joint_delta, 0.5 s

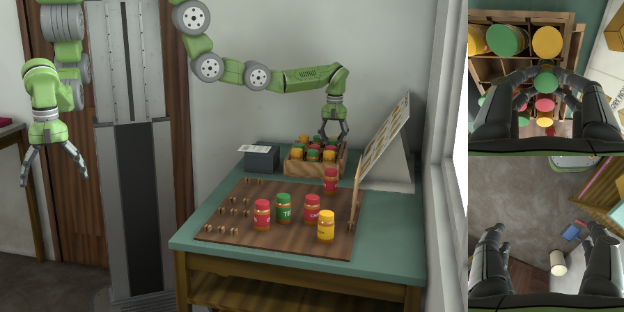R joints 9 -24 85 56 110 160 10, 462 -259 1022, 0 0 -100, 0 100 0, 126, tips 18 -74 147, 18 74 147, -18 74 147, -18 -74 147. L joints 87 17 47 30 142 115 -68, 108 719 895, 0 -1 -100, 55 84 -1, 19, tips 19 18 146, 18 -17 146, -18 -16 145, -18 17 145. Torso joints 784. Base. Camera 1774 -181 1502, -90 28 -33, 30 95 -2

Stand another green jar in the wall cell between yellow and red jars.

L500503485502510482510498t500501500i500500500m500500500r500501500 B500500500
